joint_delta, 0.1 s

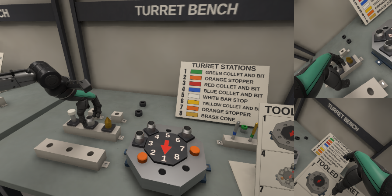R joints 108 107 -64 127 -96 59 -155, 458 -405 306, 42 0 -91, 91 -1 42, 96, tips 15 -12 123, 21 106 124, 4 106 125, -13 107 122, -28 104 102. L joints 121 50 -107 92 88 -54 25, 629 193 136, -2 -1 -100, -95 32 1, 46, tips 14 -16 125, 24 -77 125, 6 -77 126, -10 -40 66, -22 -39 59. Torso joints 185. Base. Head -1 15. Camera 185 -2 440, 89 -2 -45, -2 -100 0

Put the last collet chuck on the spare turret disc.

R499500499499500499499500 L454483539372588503297501t500500500i500500500m500500500r500500500l500500499
